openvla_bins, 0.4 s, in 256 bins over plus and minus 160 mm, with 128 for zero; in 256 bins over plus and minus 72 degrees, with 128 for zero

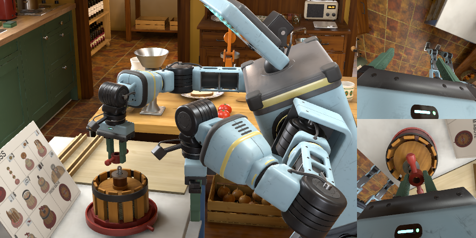R -193 120 1714, 0 93 36, -87 -18 46, 33. L 41 190 1252, 1 93 36, 6 -36 93, 110. Base. Camera 944, 0 -93 -37

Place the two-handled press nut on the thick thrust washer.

134 143 124 127 130 128 0 128 128 128 128 128 128 255 128 128 128
